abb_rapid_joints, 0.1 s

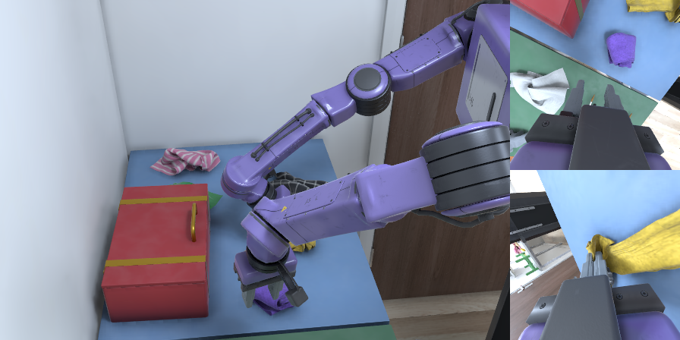R joints 69 -14 56 19 -10 -122 -24, 454 -26 39, -64 -8 -76, 76 9 -65, 5. L joints 122 45 27 101 -49 -42 -23, 516 264 138, 12 -23 -97, -89 -47 0, 40. Torso joints 823. Base. Camera 435 950 890, 10 -82 -57, -99 -11 -2
T_ROB_R: MoveAbsJ [69.3,-13.8,56.3,18.9,-9.8,-122.3,-23.9], vmax, fine, tool0;
T_ROB_R: g_MoveTo 4.6;
T_ROB_L: MoveAbsJ [122.2,45.0,26.5,101.3,-48.6,-42.4,-23.0], vmax, fine, tool0;
T_ROB_L: g_MoveTo 40.1;
Set_torso [823.3];
Set_base [0.0,0.0,0.0];

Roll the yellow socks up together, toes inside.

T_ROB_R: MoveAbsJ [73.3,-9.5,55.0,29.6,-14.3,-112.4,-25.7], vmax, fine, tool0;
T_ROB_R: g_MoveTo 0.0;
Set_base [0.1,0.0,0.0];
